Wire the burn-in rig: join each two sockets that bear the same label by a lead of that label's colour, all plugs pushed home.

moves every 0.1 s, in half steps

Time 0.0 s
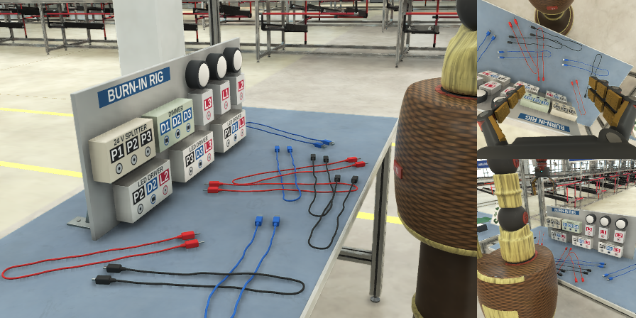C520 R517514540501600500502500400132e616411544

R503498503
R502502502
R502516502e492520500
R502534502e494538501
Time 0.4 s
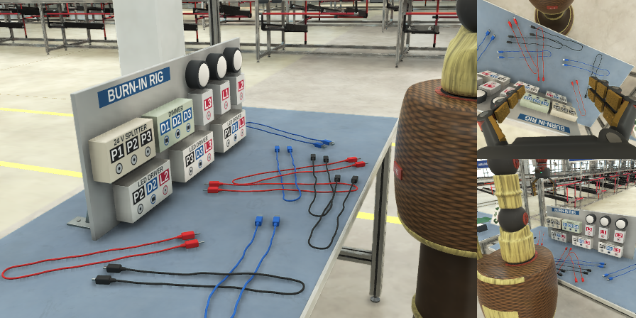C520 R517517540501600500502500400132e616412544

R503548503e494550501
R503548503e492548500
R503546503e492546500
R503538503e494544499
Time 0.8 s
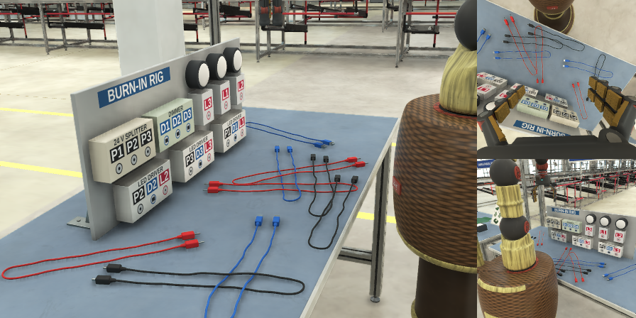C520 R517528540501600500502500400132e616422544

R502520502e498536500
hold
hold
hold
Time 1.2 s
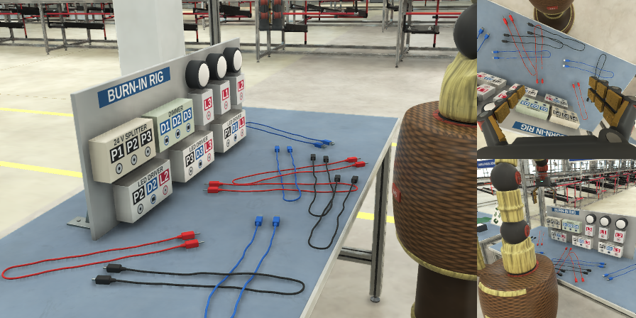C520 R517529540500600500502500400132e616426544

hold
R502502502500500500460
R494520509500500502460
R484540517500500502460
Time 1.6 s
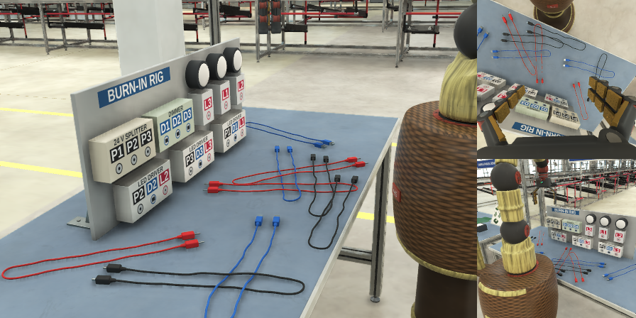C520 R516531540500600500502500400132e615426544

R474562525499502504500
R467574529499502506460
R464586533501502506460
R462590534501502506460
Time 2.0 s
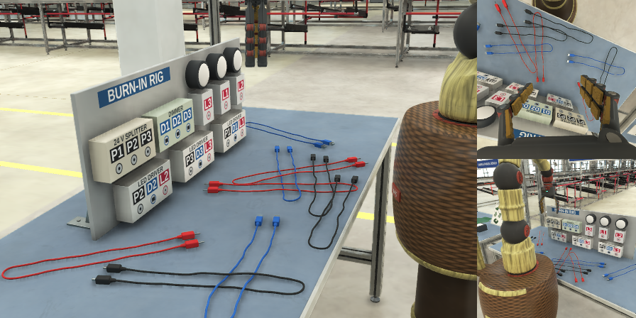C520 R509548546498600500500500400100e605429545

R461592536501502506460
R461594536500502508460
R461594536500502508460
R460594534500502508460
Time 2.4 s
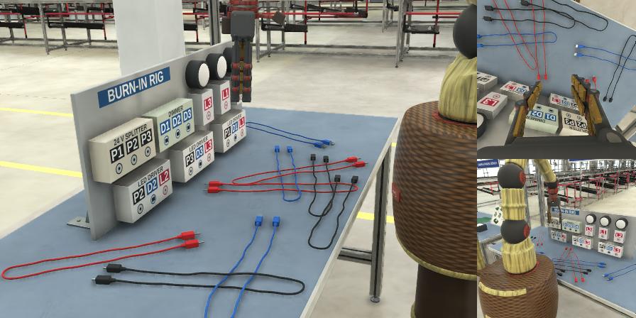C520 R500568553494600499499499400063e591435548

R460594534500502508462
R459594536500502508500
R460594534502502509500
R457592535502502509500
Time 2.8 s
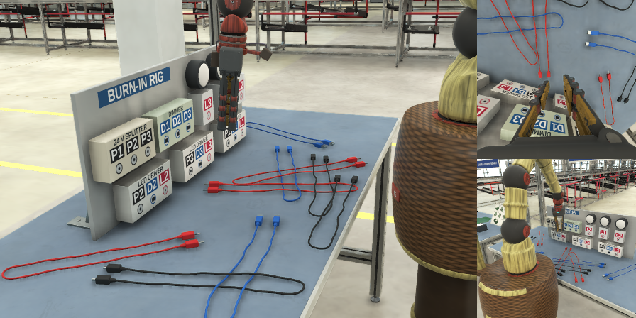C520 R491588560490599500497500400030e577445551

R460594534501502506500
R460592534501502506500
R464588531500502508500
R469582528502504511500
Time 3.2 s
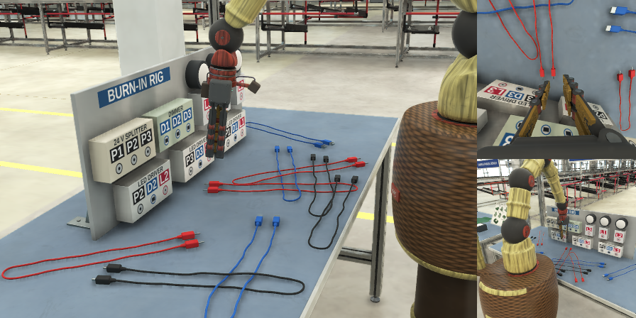C520 R483607566486599500495499400030e563457556

R477570521502504511500
R482558514502502509500
R490540508500502508500
R495524503501502506500
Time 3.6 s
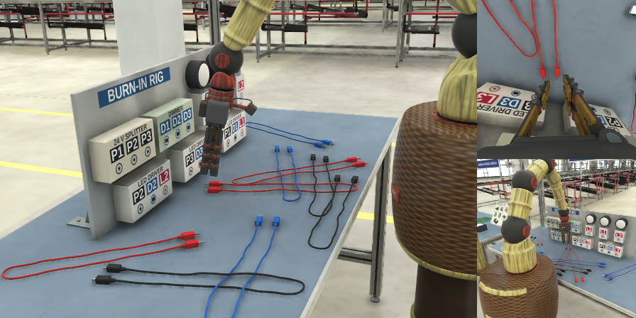C520 R480618569481598501493500400030e556465558

R502510502
R502504500
R502500500500500502500
hold
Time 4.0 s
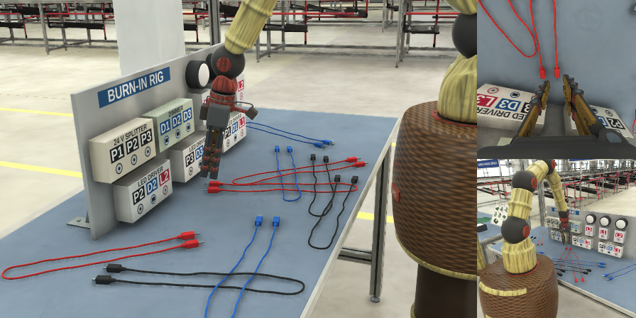C520 R480620569480598501493500400030e555467558

hold
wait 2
R502494498
R504494499
hold
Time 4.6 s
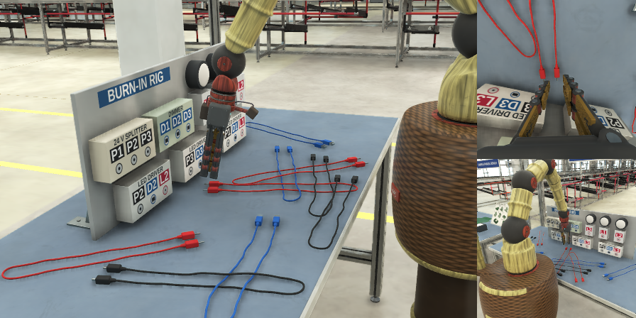C520 R480619569479598501493500400030e556466558

hold
hold
R508506500
R517518498
R525530497
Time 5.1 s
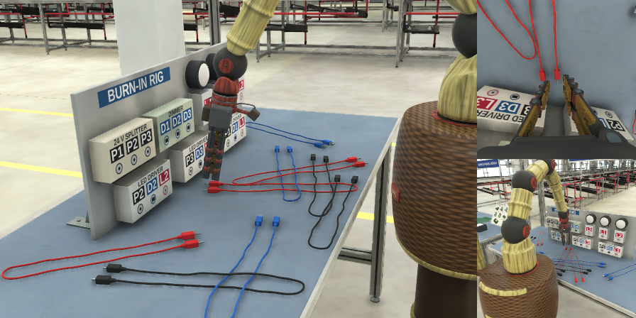C520 R481621569480598501493500400030e555467558

R523534497
R517532498
R509526498
R502516498
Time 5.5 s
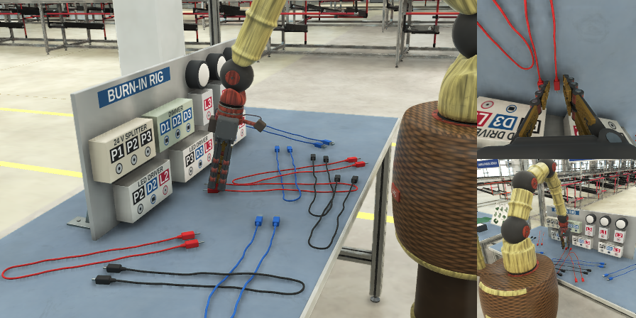C520 R484628568480598501493500400030e553470559

R502510500
R502502500
hold
hold
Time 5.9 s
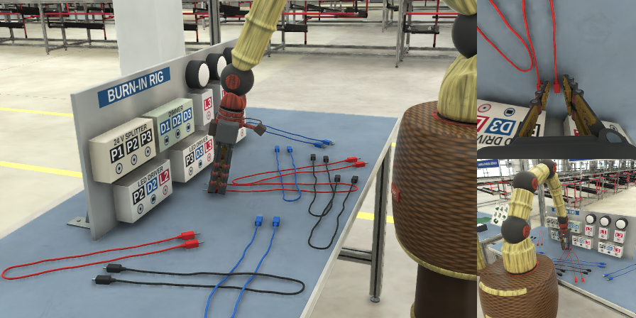C520 R485630568479598501493500400030e553472559

hold
R502500500
R502504500
R502506500
R502506500
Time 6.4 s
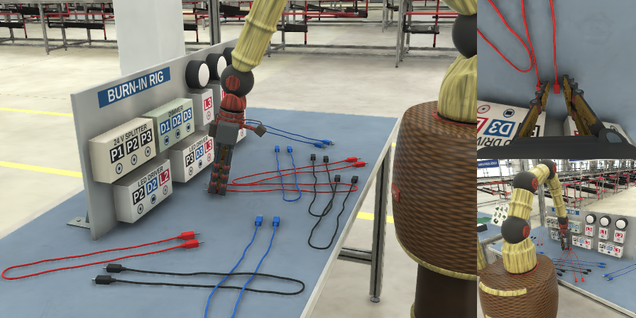C520 R485631568479598501493500400030e552472559

R502496500
hold
hold
hold
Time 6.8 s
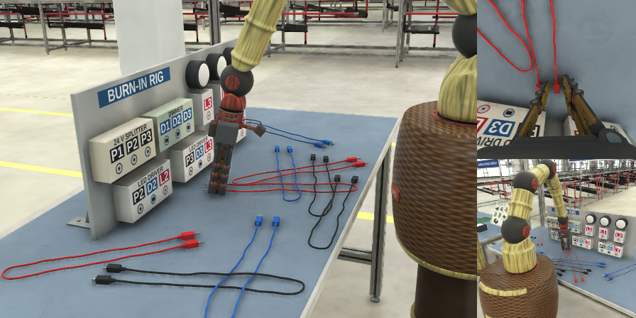C520 R484631568480598501493500400030e552472559

hold
hold
R502498500502500500470
R502500500
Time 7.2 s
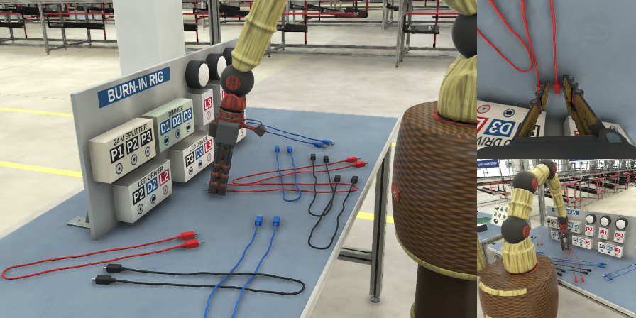C520 R485631568479598502493500400030e552472559

hold
hold
hold
hold
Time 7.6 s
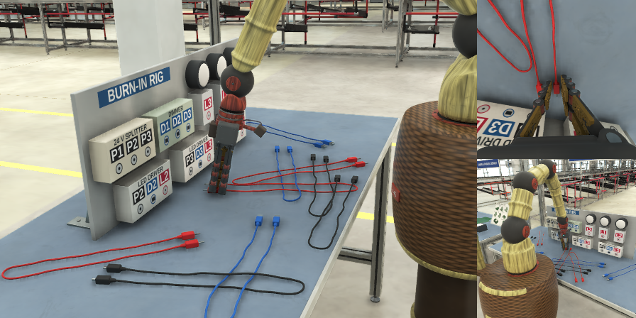C520 R485631568480598502493500400016e552472559

hold
hold
R500478498500504500500
R499458494500508500500
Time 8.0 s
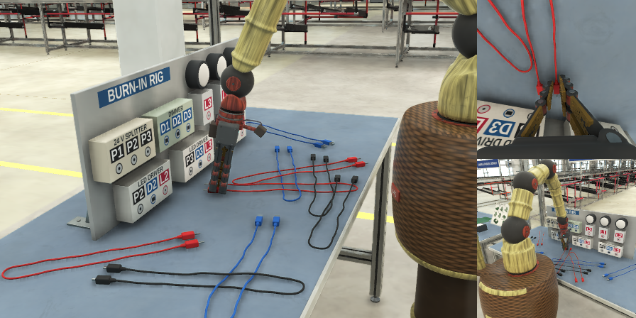C520 R485630568480598502492500400014e552472558

R489446475500514502500
R481452455500520500500
R472472434500522500500
R464492424500522500500
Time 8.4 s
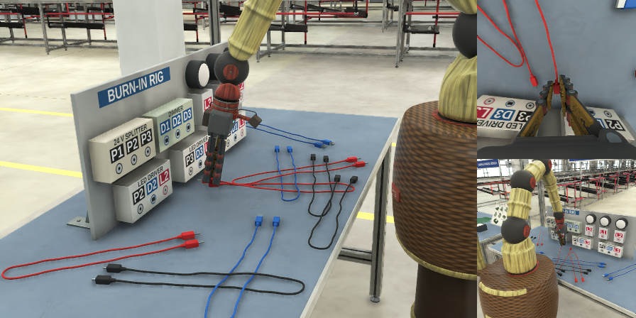C520 R481621560480598505480501402014e555467552

R463508426498522500500
R463512438498520502500
R466512462498516502500
R471510483500514502500
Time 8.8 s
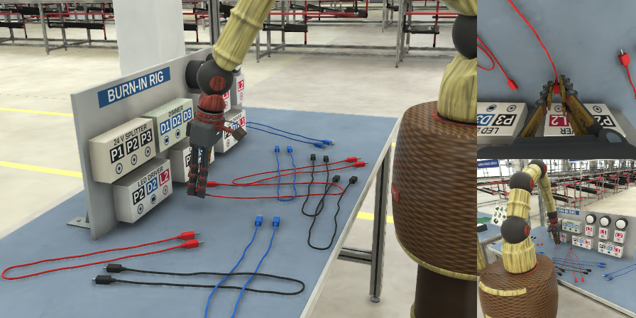C520 R473624547481598507467501406014e550472544

R473504500
R478500507
R483496511
R488496508
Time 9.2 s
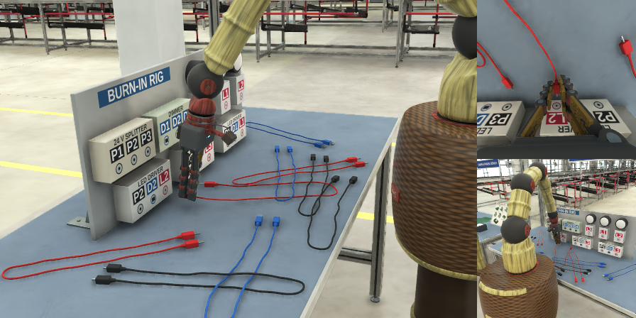C520 R468625548481598508463500407014e548475544

R492496506
R495496505
R497496503
R498496502
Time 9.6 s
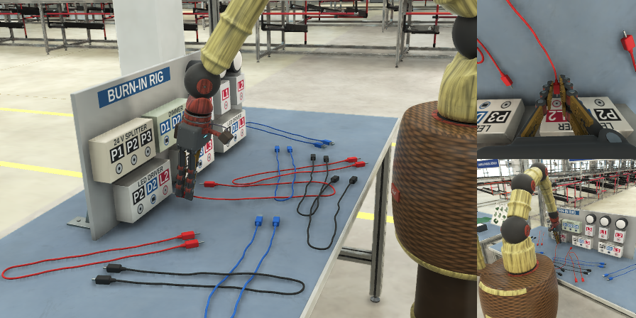C520 R466625549481598508463500407014e547476544

hold
hold
hold
R499496504
R497496505
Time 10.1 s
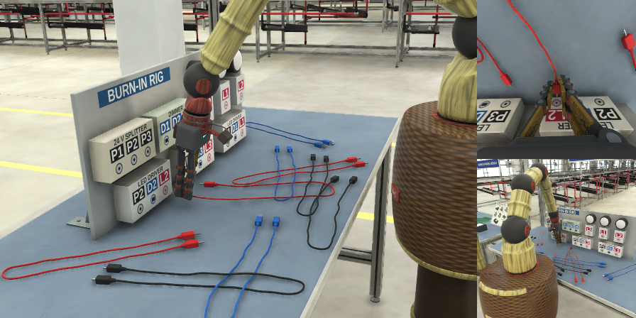C520 R466625549480598508463500407014e547476544

R495494505498500500500
R495494505
R494492507
R494494507
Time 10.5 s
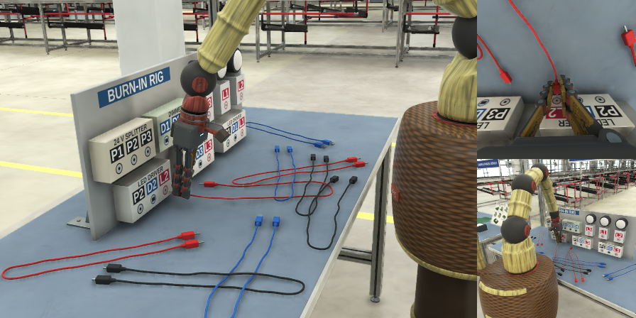C520 R464625550481598507463500407014e546476545

R495494505
R495494505
R492494506
R490494506
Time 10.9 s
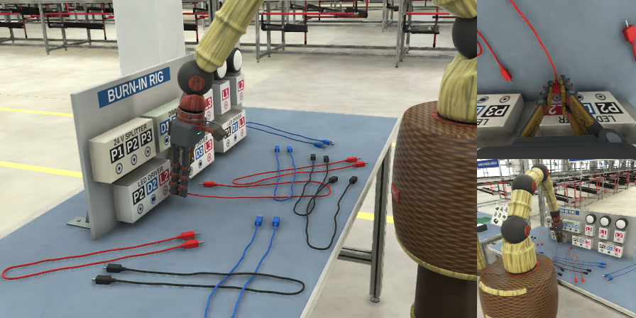C520 R462624551481598507463500407014e546477546

R490496506
R490496506
R490496506
R490496506500500500500
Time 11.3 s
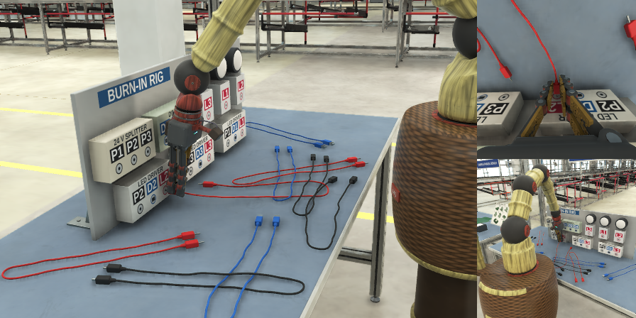C520 R461624551482598507463500407014e545478546

R486496507
R484496509
R484496509
R481496510
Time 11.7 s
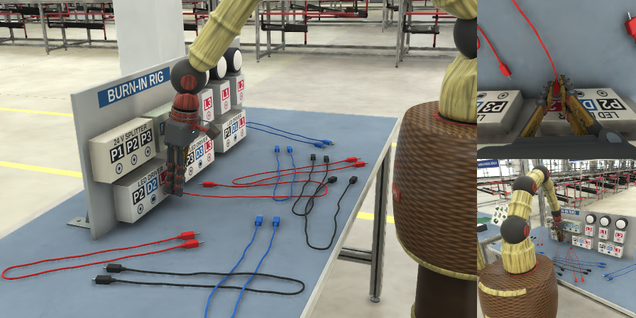C520 R460624552483598507463500407014e544479547

R477496511
R475496513
R477496511
R475496513
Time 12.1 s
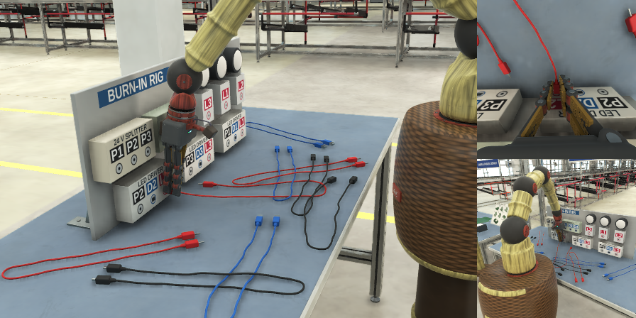C520 R458624552484598506464500407014e542481547

R470496514
R468496515
R500498502500500500500
hold
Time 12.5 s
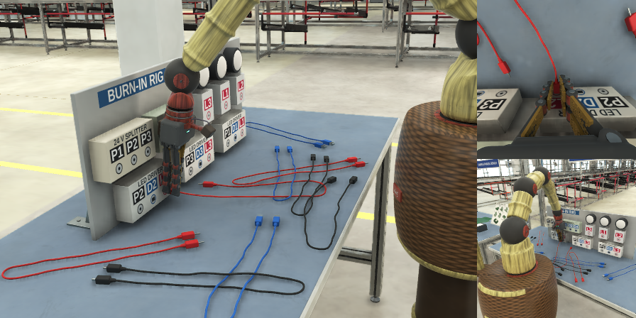C520 R458624552485599506464500407014e542482548

R502498502
hold
hold
hold
R504496501500500500500
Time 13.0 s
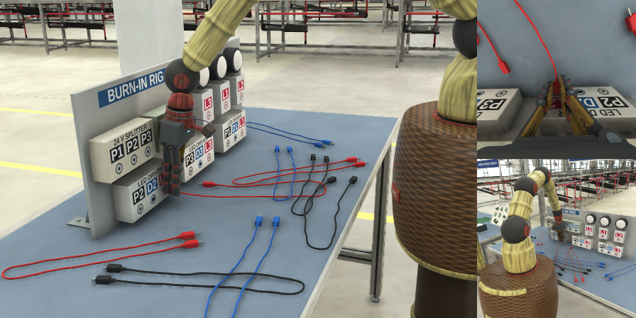C520 R458624552485599506464500407014e542481547

hold
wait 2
R504496501500500500516
hold
R502498500500500502500
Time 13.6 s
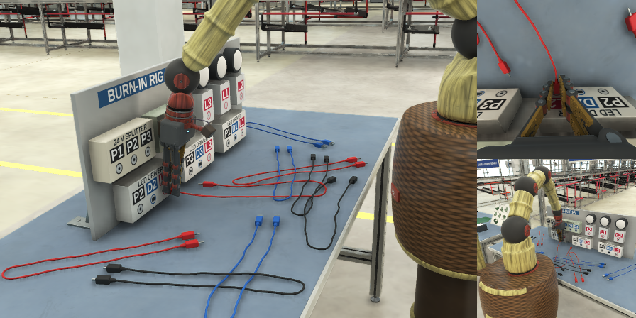C520 R458624552485599506464500407014e543480547

hold
hold
hold
hold
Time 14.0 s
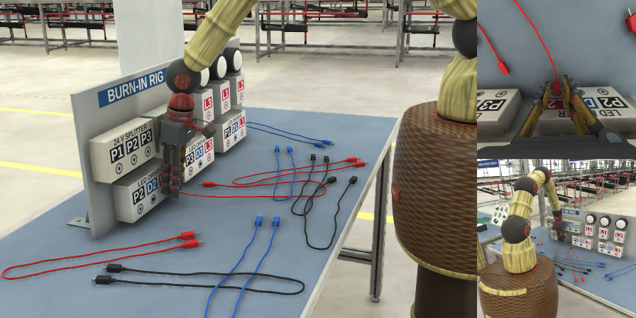C520 R458624552485599506464500407030e543480547

hold
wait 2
R504496501
hold
hold
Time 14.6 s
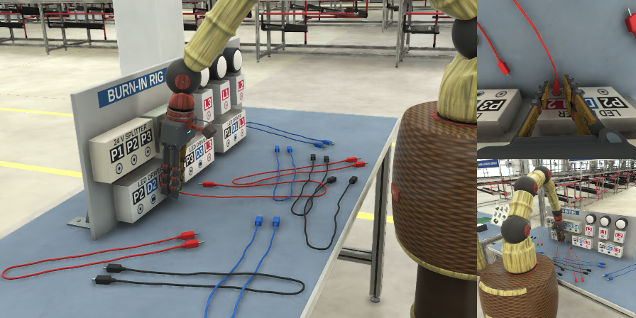C520 R458624552485599506464500407030e543480547

hold
R504496501
R508486500
R516472502
R530450511502504500500
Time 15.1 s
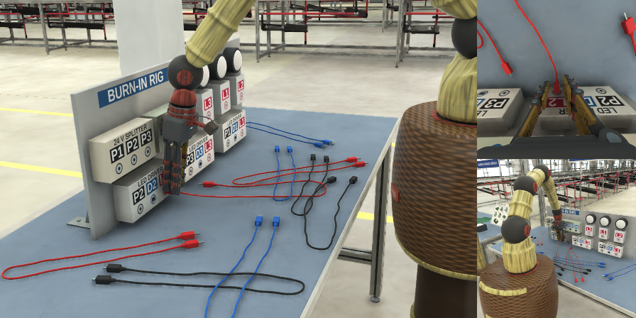C520 R460621552484599506464500407030e544478547

R547438527500508500500
R559430548500512500500
R567434568500516500500
R571442584500520500500
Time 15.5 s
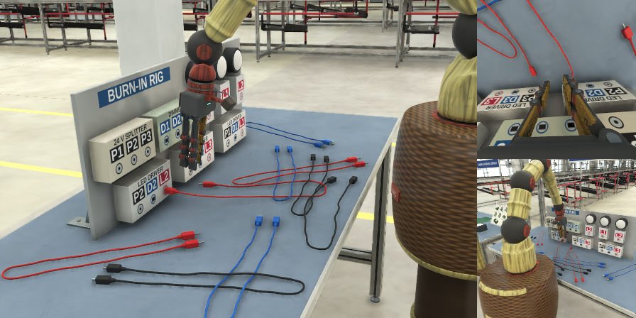C520 R472608562484598508455499411030e554465551

R574454590500524500500
R575468593500528500500
R577480595500530498500
R579494596502534498500
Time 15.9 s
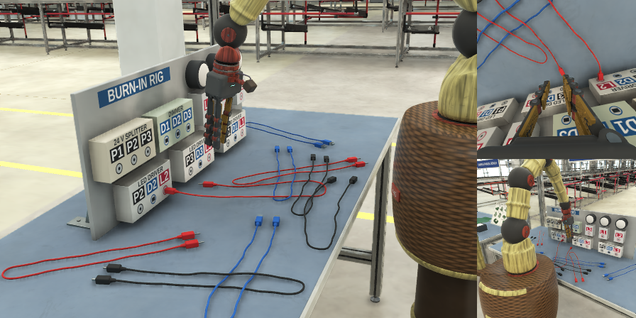C520 R487602581485598510439499421030e565456559

R579506596502538500500
R579514596502540500500
R579514596502540500500
R579516596502540498500
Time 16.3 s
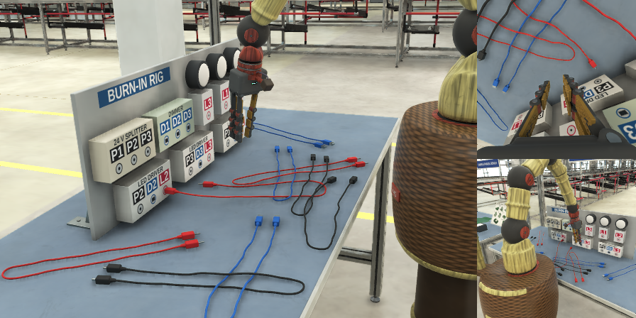C520 R503605601488598514420499441030e571454567

R579516596502540500500
R579516596502540500500
R579516594502538500500
R579516594502540498500
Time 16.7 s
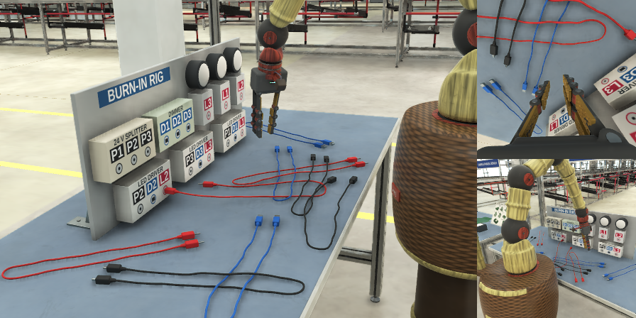C520 R518609620492598517407498465030e577455577

R577516593504540499500
R572516588504538499500
R570518581502534498500
R556520568502528498500
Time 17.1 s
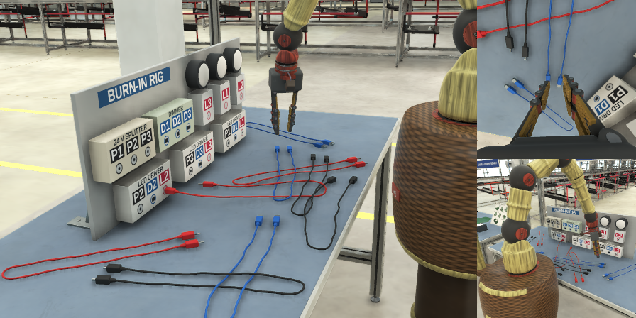C520 R533613638497598520401499489030e581458586

R545524553502522498500
R528526531502514498500
R515520516502508500500
R505512505
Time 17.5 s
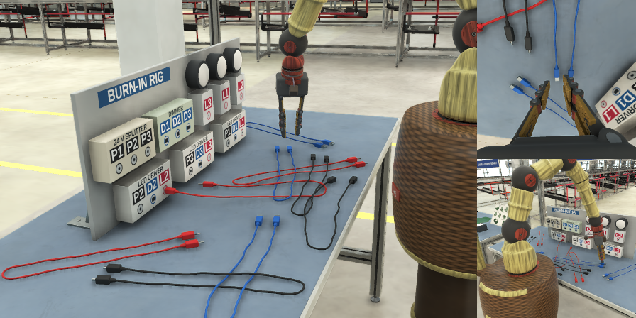C520 R537618644499598520400499498030e581462592

R504506499
hold
hold
hold
R500510490
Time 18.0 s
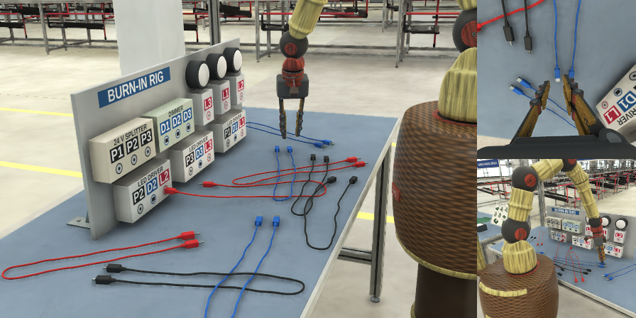C520 R538619644499598521400499498030e581463592

R498522481502502498500
R499536477
R496538481
R501538486
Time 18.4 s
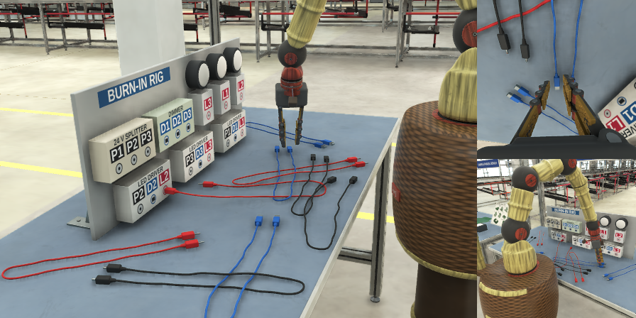C520 R537626640500598521400500499030e578468592

R501528494
R502518498
R502512498
hold
